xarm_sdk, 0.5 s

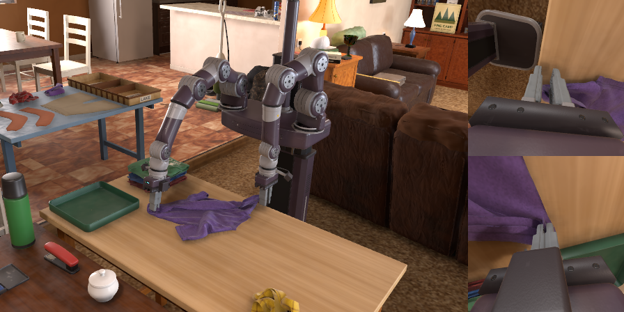R 580 -155 835, 17 0 -99, 99 0 17, 4. L 254 134 830, 1 0 -100, 100 1 1, 18. Base. Camera 1603 942 1711, -74 -53 -40, -60 80 5
right.set_servo_cartesian([580.3, -154.6, 834.6, 170.2, -0.1, 90.2])
right.set_gripper_position(34)
left.set_servo_cartesian([253.7, 133.6, 830.1, 179.7, 0.0, 90.3])
left.set_gripper_position(160)
base.move(0.0, 0.0, 0.0)

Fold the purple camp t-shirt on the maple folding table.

right.set_servo_cartesian([579.5, -154.4, 834.5, 170.2, -0.1, 90.2])
right.set_gripper_position(32)
left.set_servo_cartesian([258.5, 137.9, 843.1, 179.5, 0.0, 91.2])
left.set_gripper_position(432)
